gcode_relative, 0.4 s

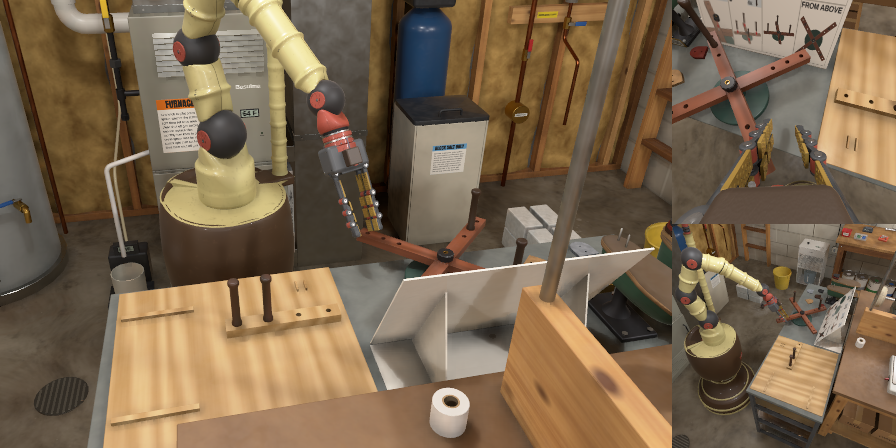R 527 125 120, 53 4 -85, 5 -100 -2, 36. Base. Camera 1447 -495 793, -73 44 -52, 51 86 1

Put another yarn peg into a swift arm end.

G91 G1 X5.6 Y-109.6 Z-14.7 A0.2 B-0.3 C-11.6 S35.9
